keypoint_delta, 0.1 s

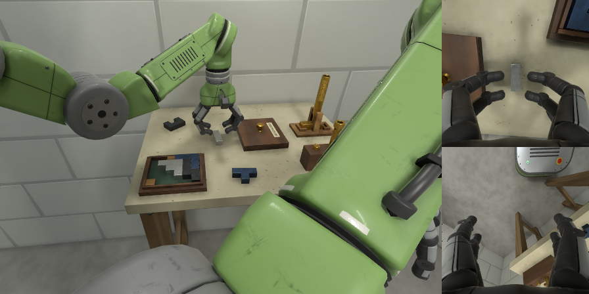R 195 276 202, 0 100 0, -76 0 65, 126, tips 18 -74 147, 18 74 147, -18 74 147, -18 -74 147. L -8 352 574, 0 100 0, -98 0 -20, 34, tips 18 25 131, 18 -25 131, -18 -25 131, -18 24 131. Base. Camera 383, 0 58 81, 100 0 0

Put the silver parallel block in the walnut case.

R500500500 L500504500505501501495501499t500497500i500503499m500503499r500497499 B500500500
